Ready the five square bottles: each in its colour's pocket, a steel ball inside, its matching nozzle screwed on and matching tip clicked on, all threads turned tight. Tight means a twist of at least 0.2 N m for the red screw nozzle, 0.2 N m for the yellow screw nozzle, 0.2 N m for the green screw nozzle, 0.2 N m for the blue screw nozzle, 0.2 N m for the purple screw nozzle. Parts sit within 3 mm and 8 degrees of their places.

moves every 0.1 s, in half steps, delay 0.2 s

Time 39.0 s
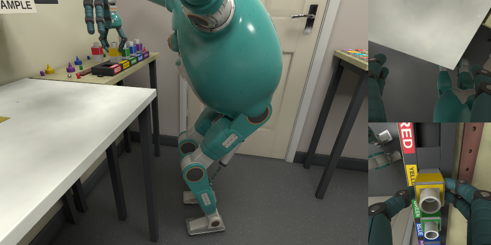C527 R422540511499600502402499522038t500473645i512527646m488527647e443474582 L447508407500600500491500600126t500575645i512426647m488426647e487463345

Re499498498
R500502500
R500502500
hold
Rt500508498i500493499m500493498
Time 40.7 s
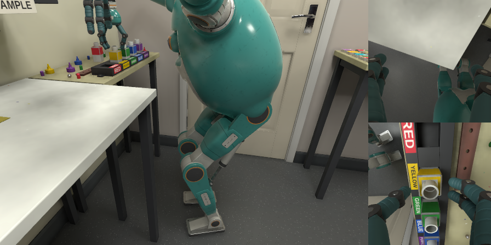C527 R422534511499600501402499522059t500462646i512537647m488537647e444472582 L447508407500600500491500600126t500575645i512426647m488426647e487463345

R460478542500546500500
R444498559500566500500e521502523
R434512570498578501500e523504525
R431516575499582502500
R431518575501582502500
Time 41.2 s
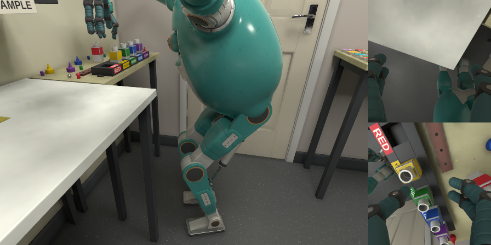C527 R412526522500600501420499560059t500461646i512537647m488537647e448470585 L447508407500600500491500600126t500575645i512426647m488426647e487463345

R431518575500582500500
R433518572501580502500
R439516566501572502500
R457512549501554502500e498502499
R472508528501532502500e497496497
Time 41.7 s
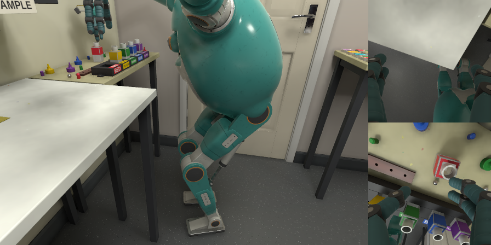C527 R393531543500600500485500599059t500461646i512537647m488537647e451473589 L447508407500600500491500600126t500575645i512426647m488426647e487464345

R487502512501514502500
R497502503500504500500
hold
hold
R499526498501502502500t500504500i500496500m500496500
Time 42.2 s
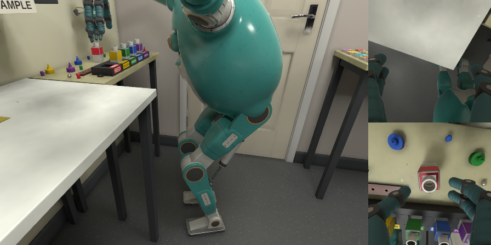C527 R388532549500600500507500600059t500461646i512537647m488537647e451473589 L447508407500600500491500600126t500575645i512426647m488426647e487463345

R499552498t500505500i500495500m500495500
R500558500500502500500t500505500i500495500m500495500
R500546500t500505500i500495500m500495500
R500526500t500505500i500495500m500495500
Rt500505500i500495500m500494500
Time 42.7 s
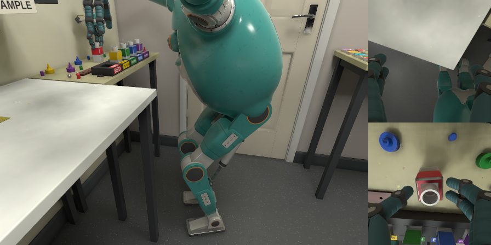C527 R388541549500600500508500600051t500466646i512533647m488533647e450476589 L447508407500600500491500600126t500575645i512426647m488426647e487463345

Rt500505500i500495500m500494500
Rt500505500i500494500m500494500
Rt500501500i500499500m500499500
Rt500505499i500497499m500496499
R500494500t500510497i500494498m500493498
R501490498t500513496i500491497m500490497
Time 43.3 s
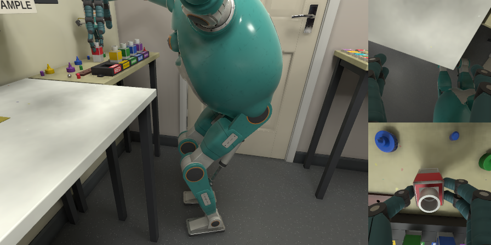C527 R388544549500600500508500600040t500471646i512528647m488527647e450477589 L447508407500600500491500600126t500575645i512426647m488426647e487463345

R506486490500508500500i500492498
R513484478500520500500i500491498m500490497
R521474457500538500500
R531464438500554500500
R538458427500562500500e491476482
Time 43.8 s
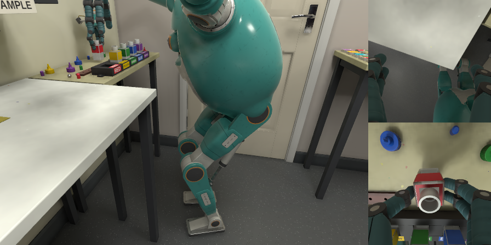C527 R389541546500600500515500599038t500472645i512527646m488527647e450476589 L447508407500600500491500600126t500575645i512426647m488426647e487463345

R540456425500566500500e489468476
R541454422500568500500
R541456422500570500500
R539458423500570500500
R539458423500568500500
